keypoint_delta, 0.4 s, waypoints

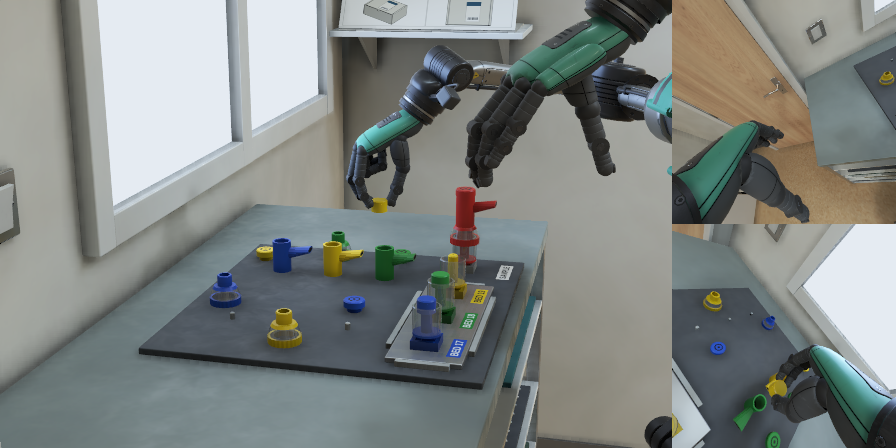R 62 410 1555, -1 100 2, -100 -1 -9, 18, tips 16 31 124, 23 65 125, 6 62 126, -10 41 57, -22 41 52. L 184 217 926, 1 100 0, 99 -1 11, 96, tips 15 12 123, 21 -106 124, 4 -106 125, -13 -107 122, -28 -104 102. Base. Camera 553, 0 28 96, 100 2 0

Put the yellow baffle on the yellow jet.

R583509423486499501517500493t500512497i499495498m500494497r499501499l500501499 L500500500 B500500500
